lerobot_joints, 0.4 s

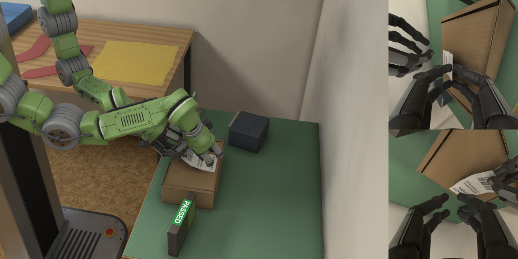R joints -9 3 43 65 53 -110 -89, 600 -37 142, 28 35 -90, -74 67 3, 15, tips 19 -15 147, 18 15 147, -18 15 146, -18 -15 147. L joints -41 -18 25 97 -14 -77 68, 510 1 112, 79 2 -62, -62 -1 -79, 0, tips 18 4 145, 18 -8 145, -18 -8 145, -18 4 145. Torso joints 766. Base. Camera 734 -949 978, -15 77 -63, 98 20 1
{"right_j1.pos": -9.4, "right_j2.pos": 3.4, "right_j3.pos": 42.7, "right_j4.pos": 64.6, "right_j5.pos": 52.8, "right_j6.pos": -110.0, "right_j7.pos": -89.3, "right_grip.pos": 12, "right_thumb_x.pos": 18.8, "right_thumb_y.pos": -15.2, "right_thumb_z.pos": 146.5, "right_index_x.pos": 18.4, "right_index_y.pos": 15.4, "right_index_z.pos": 146.9, "right_middle_x.pos": -18.4, "right_middle_y.pos": 14.7, "right_middle_z.pos": 146.3, "right_ring_x.pos": -18.4, "right_ring_y.pos": -14.6, "right_ring_z.pos": 146.9, "left_j1.pos": -41.0, "left_j2.pos": -18.5, "left_j3.pos": 24.9, "left_j4.pos": 97.3, "left_j5.pos": -14.3, "left_j6.pos": -77.0, "left_j7.pos": 67.7, "left_grip.pos": 0, "left_thumb_x.pos": 18.4, "left_thumb_y.pos": 4.1, "left_thumb_z.pos": 145.0, "left_index_x.pos": 18.4, "left_index_y.pos": -8.2, "left_index_z.pos": 145.1, "left_middle_x.pos": -18.4, "left_middle_y.pos": -8.1, "left_middle_z.pos": 145.0, "left_ring_x.pos": -18.4, "left_ring_y.pos": 3.9, "left_ring_z.pos": 145.2, "t1.pos": 766.5, "forward.pos": 0.0, "left.pos": 0.0, "turn_left.pos": 0.0}

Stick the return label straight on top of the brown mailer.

{"right_j1.pos": -15.4, "right_j2.pos": 6.9, "right_j3.pos": 36.5, "right_j4.pos": 61.2, "right_j5.pos": 46.6, "right_j6.pos": -101.7, "right_j7.pos": -94.6, "right_grip.pos": 12, "right_thumb_x.pos": 18.8, "right_thumb_y.pos": -15.0, "right_thumb_z.pos": 146.2, "right_index_x.pos": 18.4, "right_index_y.pos": 15.9, "right_index_z.pos": 147.4, "right_middle_x.pos": -18.4, "right_middle_y.pos": 15.0, "right_middle_z.pos": 146.4, "right_ring_x.pos": -18.4, "right_ring_y.pos": -15.1, "right_ring_z.pos": 146.5, "left_j1.pos": -41.7, "left_j2.pos": -18.6, "left_j3.pos": 23.2, "left_j4.pos": 95.8, "left_j5.pos": -16.5, "left_j6.pos": -74.1, "left_j7.pos": 69.4, "left_grip.pos": 0, "left_thumb_x.pos": 18.4, "left_thumb_y.pos": 5.7, "left_thumb_z.pos": 145.1, "left_index_x.pos": 18.4, "left_index_y.pos": -9.4, "left_index_z.pos": 145.2, "left_middle_x.pos": -18.4, "left_middle_y.pos": -9.3, "left_middle_z.pos": 145.0, "left_ring_x.pos": -18.4, "left_ring_y.pos": 4.9, "left_ring_z.pos": 145.2, "t1.pos": 766.5, "forward.pos": 0.0, "left.pos": 0.0, "turn_left.pos": 0.0}
